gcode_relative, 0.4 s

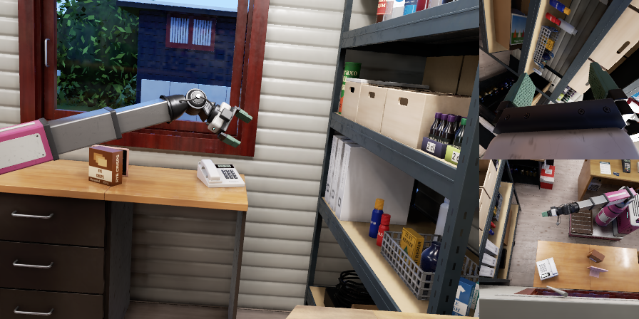R 811 418 304, 89 5 -45, 34 59 73, 94. Camera 752 -988 516, 4 98 -22, 100 -2 9

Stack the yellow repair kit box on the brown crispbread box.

G91 G1 X52.4 Y-21.4 Z-23.2 A15.3 B5.2 C-4.5 S94.0
